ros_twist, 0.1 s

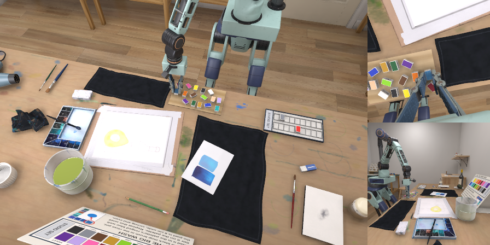R 440 -244 39, 1 0 -100, 6 -100 0, 18. Base. Camera 1176 5 936, -52 -16 -84, -26 97 -2

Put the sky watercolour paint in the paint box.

twist: {linear: {x: 0.006, y: 0.106, z: 0.119}, angular: {x: 0.00, y: 0.00, z: 0.00}}
gripper: {position: 0.009}
cmd_vel: {linear: {x: 0.000, y: 0.000}, angular: {z: 0.00}}
